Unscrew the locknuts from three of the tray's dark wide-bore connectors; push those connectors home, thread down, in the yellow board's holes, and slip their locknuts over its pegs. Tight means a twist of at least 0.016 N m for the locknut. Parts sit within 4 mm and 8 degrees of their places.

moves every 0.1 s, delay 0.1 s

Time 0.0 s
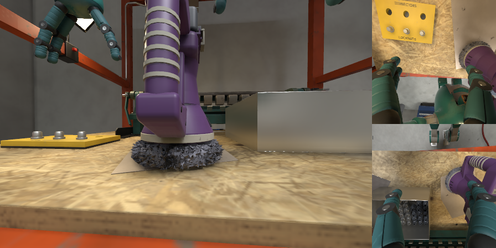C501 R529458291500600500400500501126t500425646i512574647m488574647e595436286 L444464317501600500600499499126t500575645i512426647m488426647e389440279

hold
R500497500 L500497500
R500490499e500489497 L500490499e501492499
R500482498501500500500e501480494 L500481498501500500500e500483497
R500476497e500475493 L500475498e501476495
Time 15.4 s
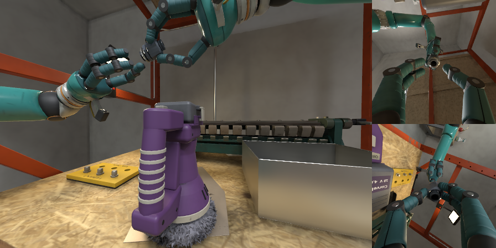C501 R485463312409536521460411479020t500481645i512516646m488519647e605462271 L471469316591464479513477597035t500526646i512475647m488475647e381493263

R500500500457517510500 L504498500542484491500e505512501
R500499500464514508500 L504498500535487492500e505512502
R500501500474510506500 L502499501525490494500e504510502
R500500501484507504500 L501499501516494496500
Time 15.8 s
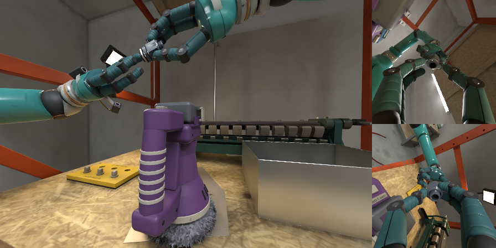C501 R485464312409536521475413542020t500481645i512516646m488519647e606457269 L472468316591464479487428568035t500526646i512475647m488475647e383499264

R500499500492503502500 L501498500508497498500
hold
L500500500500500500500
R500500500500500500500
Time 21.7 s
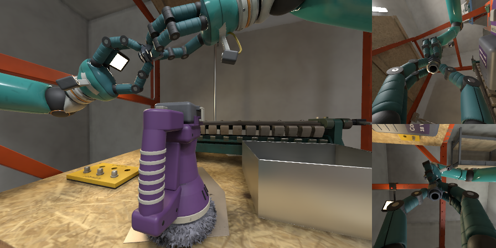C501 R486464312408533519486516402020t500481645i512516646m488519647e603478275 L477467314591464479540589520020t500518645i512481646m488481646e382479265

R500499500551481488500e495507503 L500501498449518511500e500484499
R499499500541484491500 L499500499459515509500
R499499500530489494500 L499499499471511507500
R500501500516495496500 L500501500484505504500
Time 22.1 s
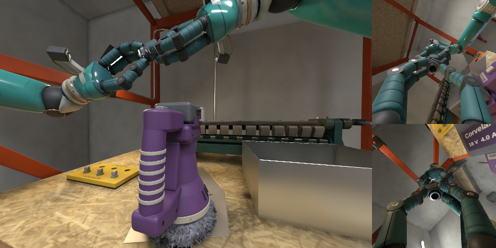C501 R486464312408535518517577438020t500481645i512516646m488519647e600481276 L477467314591464481521581446020t500518645i512481646m488481646e382473265

L501500500495501501500t500494498i500503499m500506498
R500500500 Lt500496499i500502500m500505499
R500500500500500500500 L500500500
Lt500496498
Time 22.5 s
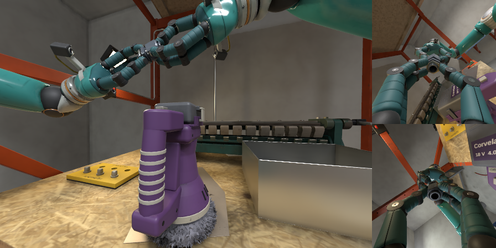C501 R486464312408535519522584451020t500481645i512516646m488519647e600481276 L477468314592464481515573434020t500518645i512481646m488481646e382472264

Lt500497499m500504499
Lt500499500i500501500m500501500
Rt500525488i500484494m500475489 Lt500501500i500499500m500499500
Lt500502500i500497500m500498500
Lt500503500i500496500m500496500
Lt500504500i500495500m500495500
Lt500507500i500493500m500494500
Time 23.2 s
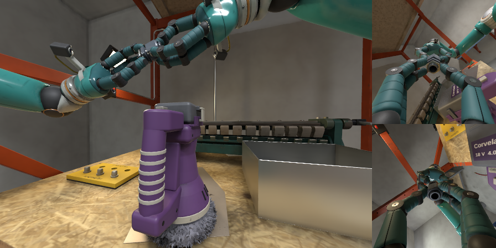C501 R486464312408535519522584451020t500481645i512516646m488519647e600481276 L477467314592464482515573434026t500521646i512478646m488478647e382472264

Li500496500
hold
Lt500502500
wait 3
L501499499
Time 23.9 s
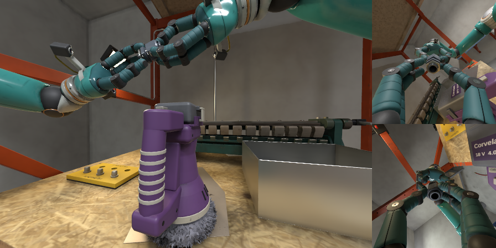C501 R486464312408535519522584451020t500481645i512516646m488519647e600481276 L477467314592464482515573434038t500528646i512473647m488473647e382472264

L503499499
L504499499
L503499500
L502499500
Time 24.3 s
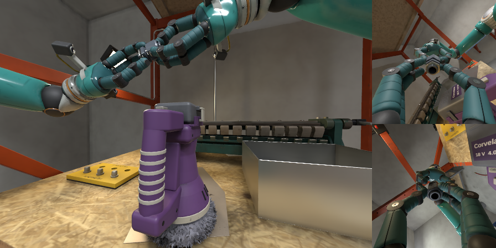C501 R486464312408535519522584451020t500481645i512516646m488519647e600481276 L478467313592464482515573434038t500528646i512473647m488473647e382472264

hold
hold
Lt500496500i500504500m500505500
Lt500495500i500505500m500506500
Lt500495500
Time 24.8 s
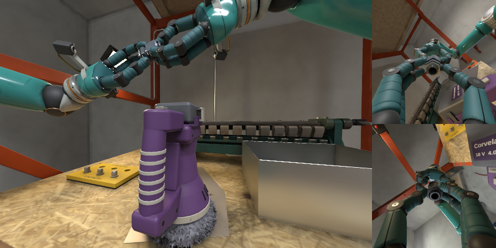C501 R486464312408535519522584451020t500481645i512516646m488519647e600481276 L478467313592464482515573434035t500526646i512475647m488475647e382472265

Lt500495500i500505500m500506500
Lt500498500i500501500m500502500
Lt500496499i500503499m500504499
Lt500494497i500505498m500506497
Lt500493497i500506498
Lt500492498i500507499m500507498
hold
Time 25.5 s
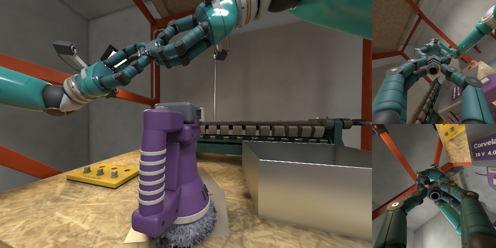C501 R486464312408535519522584451020t500481645i512516646m488519647e600481276 L478467313592464482515573434023t500520644i512479646m488480646e382472265

Li500506499
Lt500495498i500505498
Lt500496499i500504499m500505499
hold
hold
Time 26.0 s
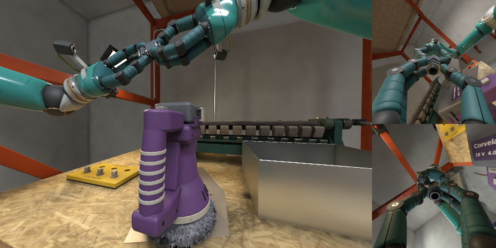C501 R486464312408535519522584451020t500481645i512516646m488519647e600481276 L478467313592464482515573434022t500520645i512480646m488480646e382472265

R500500500491503503500 L500500500509497498500
R500500500480507505500e503496499 L500500500520493496500
R500501500469511507500 L501501501531489493500
R500500500460515509500 L501500501540486491500
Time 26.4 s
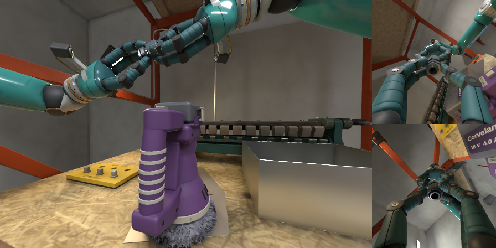C501 R486464312408535518516577438020t500481645i512516646m488519647e600481276 L478467313592464481521582446023t500520645i512480647m488480647e382473265

R500500500456516510500e505492496 L500499501544484491500e501510501
R500500499456516510500 L500499501545484491500t500494498i500505498m500506498
R500500499456517510500 L501499501545484490500t500493497m500507498
R500502500456516510500 L501501502544484490500
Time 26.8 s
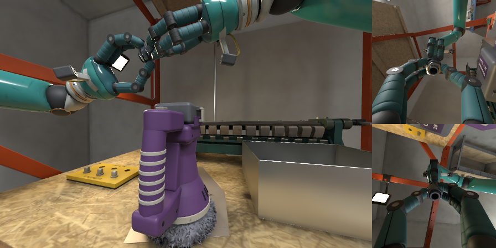C501 R486464312408533519489524404020t500481645i512516646m488519647e602478275 L478466314591464479539591512023t500520645i512480646m488480647e382478265

R500500499456516510500e505490497 L500499501544484491500e500510501
R500500498456516510500 L500499501544484491500
R500499498455516510500e505487495 L500498500544484490500
R499500499455516510500 L500499500544484490500
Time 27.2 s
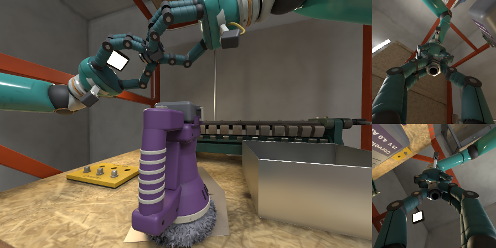C501 R486465312407532520465449421020t500481645i512516646m488519647e605474273 L478466314591465478538548579022t500520645i512480646m488480647e383484266

R500500499456516510500 L499499500544484491500
R500501499456516510500e504485495 L500500500544484491500
R500499499456517510500 L500498500545484490500
R500499499455517510500 L500498499545484490500e501512499
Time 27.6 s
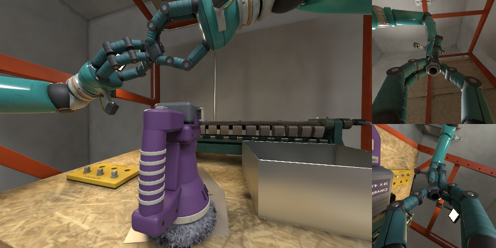C501 R486464312408532522464409481020t500481645i512516646m488519647e606468271 L478466314592467478516481597022t500520645i512481646m488480647e383490265

R500500500455516510500 L500499499544484490500
R500500500456516510500 L500499498544484491500
R500500500456516509500e500483495 L500499498544485491500
R500500500455516509500 L500499498545485490500
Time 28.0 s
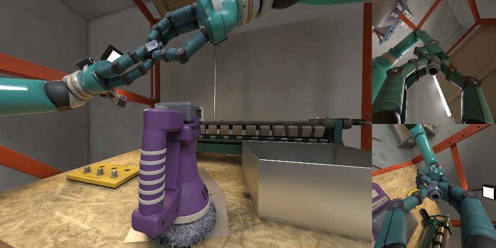C501 R485464311408533522482415550020t500481645i512516646m488519647e607461269 L478465314592468479488424564022t500520645i512480646m488480647e384497265

R500500501455516510500 L500500498544484490500
R500500501456517510500e499483495 L500500498544484490500e505518498
R500499501456517510500 L501500498545485490500
R500499501456517510500e498483494 L501500498544485490500
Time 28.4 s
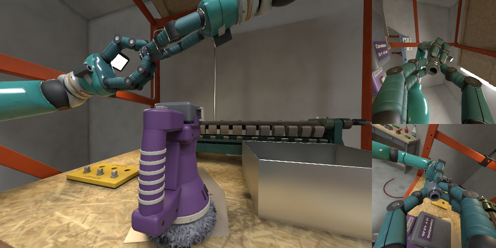C501 R485464311409535522506458591020t500481645i512516646m488519647e606454267 L478465313593468480469405506022t500520645i512480646m488480647e386505264

R500501502455516510500 L501501499544484490500
R500500501458515509500 L501500498543485491500
R500501501465513507500 L501502499535488492500
R500499501475510505500e498488496 L501500499525492494500e506510501
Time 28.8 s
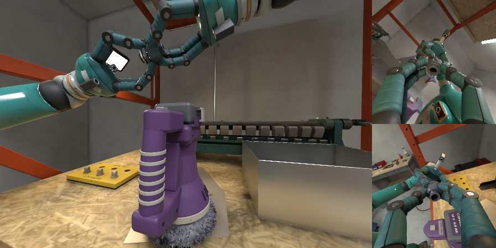C501 R485464312409536521531525592020t500481645i512516646m488519647e606449265 L478466313593468481463430439022t500519645i512480646m488480647e391514263

R500496502488506504500 L502502497513496498500i500503499
R499498501496502502500 L502501498t500495499i500503500m500507499
hold
R499498501 L502501499500501500500m500507498
